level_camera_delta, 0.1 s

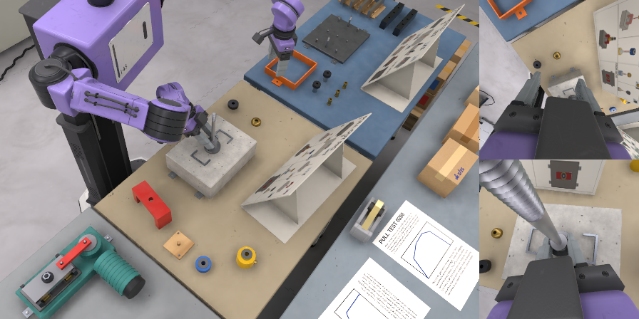R 1 1144 854, 64 73 -24, -36 0 -93, 32. L 199 955 1037, 0 100 0, 28 0 -96, 70. Base. Camera 1237, 7 82 56, 100 -8 0

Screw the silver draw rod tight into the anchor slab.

R499500500500502500520 L500500500 B500500500
